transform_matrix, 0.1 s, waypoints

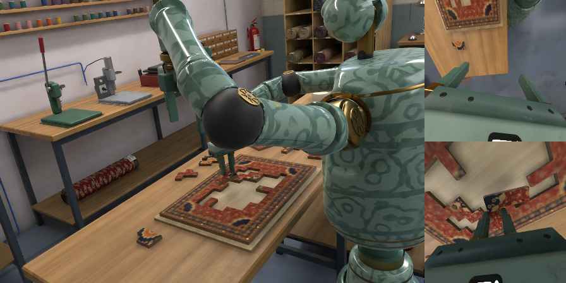R 514 11 942, -1 0 -100, 36 93 -1, 26. L 330 392 1272, 0 -1 -100, -95 33 0, 110. Base. Camera -181 964 1511, 58 -73 -36, -81 -58 -12
right matrix: -0.933 0.360 -0.011 0.514 0.360 0.933 -0.005 0.011 0.009 -0.008 -1.000 0.942; gripper: 0.026
left matrix: -0.326 -0.945 0.001 0.330 -0.945 0.326 -0.009 0.392 0.008 -0.004 -1.000 1.272; gripper: 0.110
base: 0.000 0.000 0.000

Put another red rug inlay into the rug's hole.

right matrix: -0.999 0.041 -0.006 0.512 0.041 0.999 -0.002 0.064 0.006 -0.002 -1.000 0.921; gripper: 0.001
left matrix: -0.334 -0.943 -0.001 0.330 -0.943 0.334 -0.007 0.391 0.007 -0.002 -1.000 1.272
base: 0.000 0.000 -0.001
